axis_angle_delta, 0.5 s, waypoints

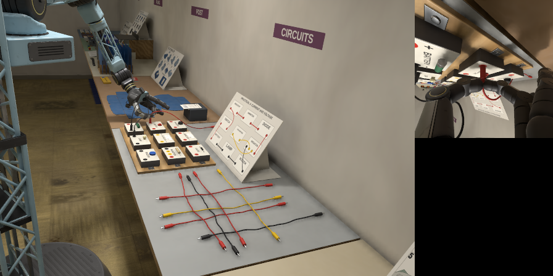R 708 106 80, 14 -74 -66, 99 16 3, 0, tips 0 -13 157, 30 116 164, 0 8 160, -30 115 164. Base. Camera -431 -1201 712, 72 58 -39, 65 -75 8

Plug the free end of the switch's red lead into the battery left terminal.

position: -0.1 0.1 -0.5; rotation: -0.76 -0.61 0.21 0.4; gripper: 10.0; thumb: 0.0 -4.9 1.8; index: 0.0 0.9 -0.7; middle: 0.0 5.2 1.9; ring: 0.0 0.9 -0.8
base: 0.0 0.0 0.1
